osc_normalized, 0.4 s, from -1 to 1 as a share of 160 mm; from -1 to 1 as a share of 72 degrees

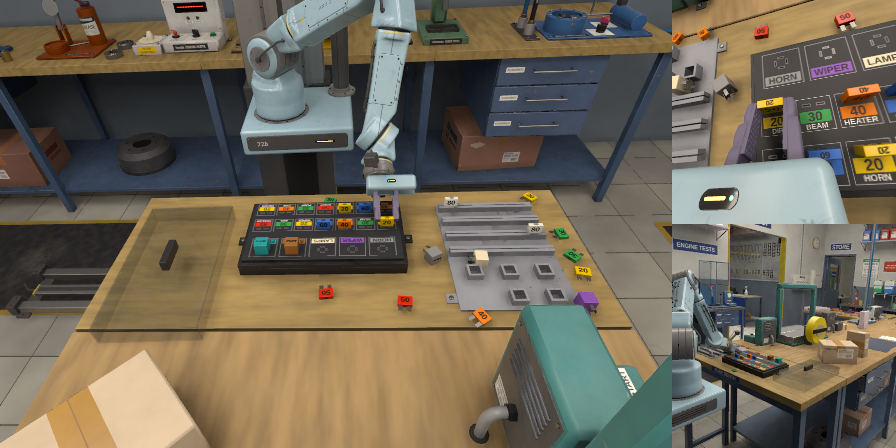R 566 257 921, 88 -2 -48, -3 -100 0, 26. Base. Camera 1229 185 1485, -75 -3 -66, 1 100 -5

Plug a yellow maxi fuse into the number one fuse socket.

[-0.001, -0.001, -0.043, 0.000, 0.000, 0.000, 0.54, 0.000, 0.000, 0.000]
